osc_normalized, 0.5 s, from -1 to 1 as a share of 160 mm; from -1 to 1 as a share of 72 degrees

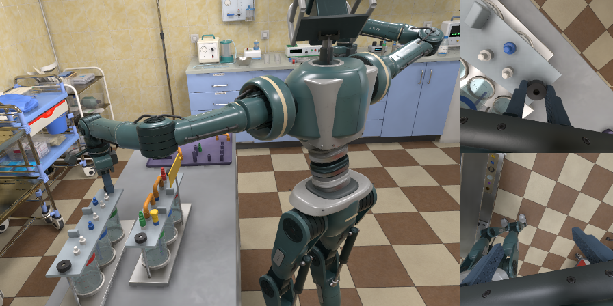R 281 -386 340, 0 0 -100, 0 -100 0, 110. L 321 626 165, 0 0 -100, 100 -8 0, 28. Base. Camera -660 777 731, 75 -47 -46, -55 -83 -5

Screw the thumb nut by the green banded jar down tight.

[0.000, 0.000, 0.000, 0.000, 0.000, 0.000, -1.00, 0.000, 0.002, -0.001, -0.003, -0.004, -0.732, 0.59, 0.000, 0.000, 0.000]
